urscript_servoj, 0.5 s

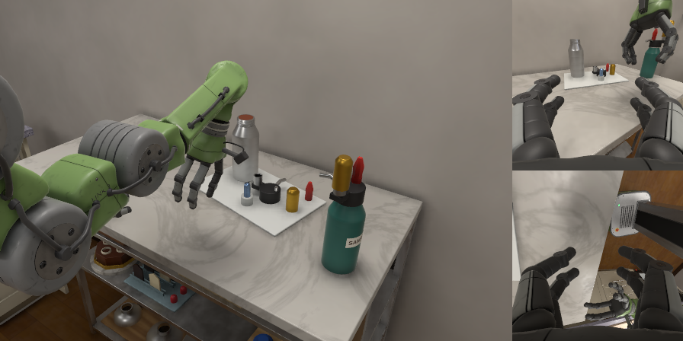R joints 5 19 66 16 129 151 -61, 556 -192 1071, -21 22 -95, -97 4 23, 62, tips 18 -39 147, 18 39 147, -18 39 147, -18 -39 147. L joints -2 -38 76 31 126 -56 -15, 553 6 1039, 69 -72 0, -72 -69 0, 110, tips 18 63 147, 18 -63 147, -18 -63 147, -18 63 147. Torso joints 841. Base. Camera -122 -548 1556, 83 26 -49, 32 -95 2
servoj([0.0915, 0.3252, 1.1525, 0.2838, 2.2571, 2.6420, -1.0573]) # right
rq_move(130) # right
set_thumb([0.018, -0.039, 0.147]) # right
set_index([0.018, 0.039, 0.147]) # right
set_middle([-0.018, 0.039, 0.147]) # right
set_ring([-0.018, -0.039, 0.147]) # right
servoj([-0.0355, -0.6660, 1.3266, 0.5331, 2.2001, -0.9809, -0.2584]) # left
rq_move(33) # left
set_thumb([0.018, 0.063, 0.147]) # left
set_index([0.018, -0.063, 0.147]) # left
set_middle([-0.018, -0.063, 0.147]) # left
set_ring([-0.018, 0.063, 0.147]) # left
set_torso([0.841])
set_base([0.000, 0.000, 0.0000])

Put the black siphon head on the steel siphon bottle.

servoj([0.0922, 0.3194, 1.1604, 0.2831, 2.2553, 2.6444, -1.0599]) # right
rq_move(129) # right
servoj([-0.0362, -0.6716, 1.3295, 0.5364, 2.2004, -0.9806, -0.2592]) # left
rq_move(32) # left
set_base([0.119, 0.021, -0.0913])
